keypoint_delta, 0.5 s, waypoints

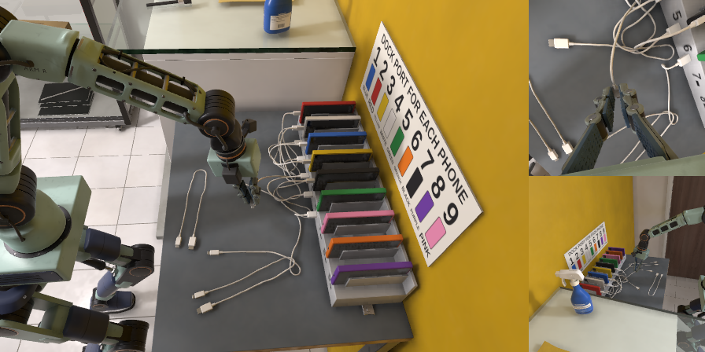R -4 716 492, 23 97 4, 96 -22 -15, 11. Base. Camera 802, 3 79 61, 100 -4 0

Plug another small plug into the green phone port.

R509500456544479555519475575 B500500500
